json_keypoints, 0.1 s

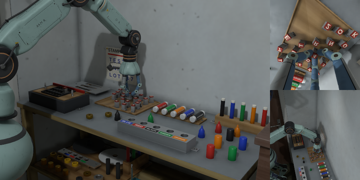R 568 25 51, 0 0 -100, 98 21 0, 14, tips 0 -14 146, 13 7 146, -13 7 146. Base. Camera -409 -1071 517, 65 70 -29, 74 -68 1
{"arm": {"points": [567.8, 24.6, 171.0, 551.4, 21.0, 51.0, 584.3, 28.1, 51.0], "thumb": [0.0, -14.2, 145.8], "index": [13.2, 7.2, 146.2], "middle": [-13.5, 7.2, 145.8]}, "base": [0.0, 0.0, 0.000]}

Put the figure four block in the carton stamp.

{"arm": {"points": [541.6, 46.2, 214.1, 531.5, 42.7, 94.2, 550.6, 49.6, 94.1], "thumb": [0.0, -4.7, 141.4], "index": [-0.9, -0.3, 138.9], "middle": [-0.1, 0.0, 138.6]}, "base": [-0.1, 0.0, 0.000]}
